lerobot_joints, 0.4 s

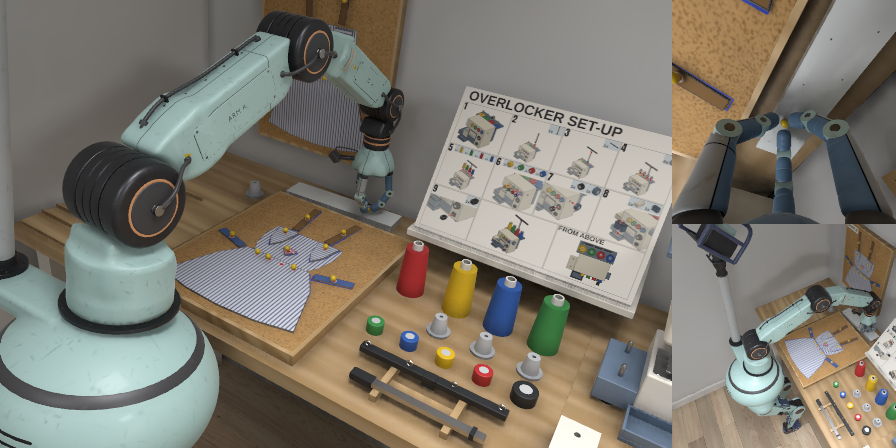R joints 6 52 63 1 57 -5, 621 -65 24, -1 0 -100, 100 -3 -1, 13, tips 0 -15 146, 12 7 146, -13 7 146. Torso joints 262. Base. Camera -525 -574 668, 78 40 -49, 50 -86 9
{"j1.pos": 5.7, "j2.pos": 52.3, "j3.pos": 62.5, "j4.pos": 1.0, "j5.pos": 57.0, "j6.pos": -4.7, "grip.pos": 9, "thumb_x.pos": 0.0, "thumb_y.pos": -15.0, "thumb_z.pos": 146.0, "index_x.pos": 12.5, "index_y.pos": 6.9, "index_z.pos": 145.9, "middle_x.pos": -12.8, "middle_y.pos": 7.3, "middle_z.pos": 145.9, "t1.pos": 261.9, "forward.pos": 0.0, "left.pos": 0.0, "turn_left.pos": 0.0}

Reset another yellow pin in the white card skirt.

{"j1.pos": 5.8, "j2.pos": 53.0, "j3.pos": 62.5, "j4.pos": 1.0, "j5.pos": 56.3, "j6.pos": -4.8, "grip.pos": 11, "thumb_x.pos": 0.0, "thumb_y.pos": -15.6, "thumb_z.pos": 145.9, "index_x.pos": 13.6, "index_y.pos": 7.4, "index_z.pos": 146.1, "middle_x.pos": -13.2, "middle_y.pos": 7.5, "middle_z.pos": 146.1, "t1.pos": 261.9, "forward.pos": 0.1, "left.pos": 0.0, "turn_left.pos": 0.0}
